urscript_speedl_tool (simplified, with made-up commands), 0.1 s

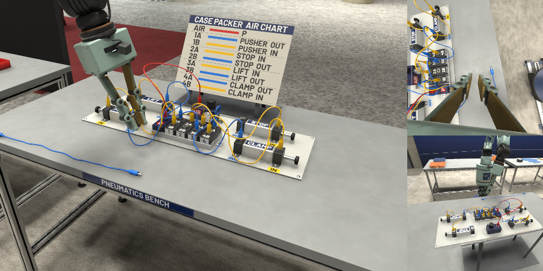R -179 426 832, 31 95 -2, -64 19 -75, 21. Camera 567, 1 49 87, 100 -3 0

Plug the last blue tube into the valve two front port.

speedl(in_tool([-0.057, 0.095, 0.004, 0.02, 0.55, -0.43]), a=5)
rq_move(224)
